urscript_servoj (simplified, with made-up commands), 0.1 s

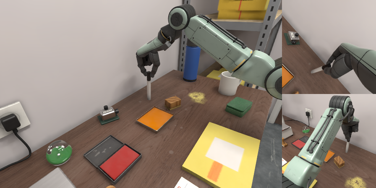R joints -6 54 68 -5 -80 -9, 876 69 934, 9 -16 -98, 98 18 6, 2, tips 20 41 148, 22 70 150, 8 54 77, -13 52 68. Torso joints 506. Camera 467 583 1204, 58 -65 -49, -76 -65 -4
servoj([-0.0994, 0.9371, 1.1812, -0.0901, -1.4003, -0.1508])
rq_move(251)
set_thumb([0.020, 0.041, 0.148])
set_index([0.022, 0.070, 0.150])
set_middle([0.008, 0.054, 0.077])
set_ring([-0.013, 0.052, 0.068])
set_torso([0.506])

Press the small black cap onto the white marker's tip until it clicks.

servoj([-0.0996, 0.9283, 1.1784, -0.0906, -1.3893, -0.1499])
rq_move(255)
set_thumb([0.025, 0.073, 0.135])
set_index([0.027, 0.039, 0.135])
set_middle([0.008, 0.054, 0.076])
set_ring([-0.013, 0.051, 0.067])
